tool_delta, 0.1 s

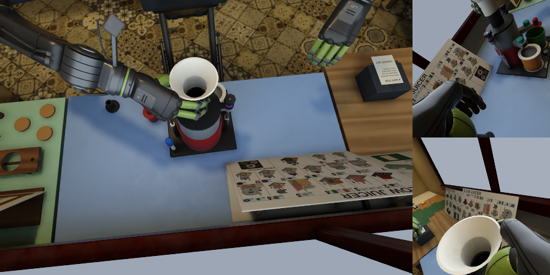R -34 439 242, 65 61 45, 57 1 -82, 53, tips 15 13 124, 24 80 125, 6 82 125, -10 43 56, -22 42 51. L 291 501 396, 0 100 0, 55 0 84, 39, tips 15 -20 125, 21 -73 126, 4 -74 125, -12 -74 121, -28 -76 109. Base. Camera 1513, -2 96 29, 100 2 0

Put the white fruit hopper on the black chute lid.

R491500507500500500485t501518497i499492499m500491498r500500500l500500500 Lt501500500i500500500m500499501r500501500l500500500 B500500500
